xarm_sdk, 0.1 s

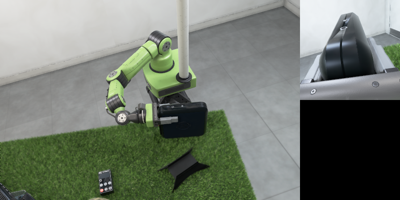R 105 461 172, -97 26 0, 26 97 -1, 59. Camera 293 1078 1030, -10 -64 -76, -95 28 -12
arm.set_servo_cartesian([104.9, 460.6, 172.4, -66.7, -89.6, 51.6])
arm.set_gripper_position(530)

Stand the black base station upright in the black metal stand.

arm.set_servo_cartesian([105.5, 460.0, 177.0, -70.7, -89.6, 55.7])
arm.set_gripper_position(339)
